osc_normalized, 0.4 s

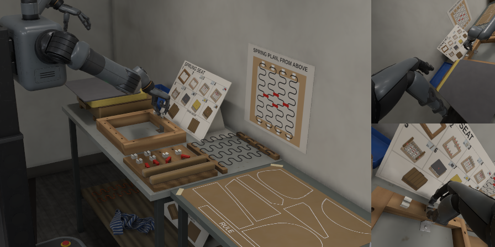R 633 7 60, 1 -7 -100, 94 -35 3, 5, tips 17 32 123, 25 63 124, 6 45 64, -14 43 56. L 430 489 393, 16 -7 -98, -86 49 -18, 96, tips 17 13 122, 29 -106 123, 6 -107 125, -18 -107 121. Base. Camera -582 -1996 960, 52 77 -38, 83 -56 1

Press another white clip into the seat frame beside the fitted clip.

[-0.001, 0.012, 0.039, -0.062, 0.004, -0.012, 1.00, 0.000, 0.000, 0.000, 0.000, 0.000, 0.000, 0.000, 0.000, 0.000, 0.000, 0.000, 0.000, 0.000, 0.000, 0.000, 0.000, 0.000, 0.000, -1.00, 0.000, 0.000, 0.000, 0.000, 0.000, 0.000, 0.000, 0.000, 0.000, 0.000, 0.000, 0.000, 0.000, 0.000, 0.000]
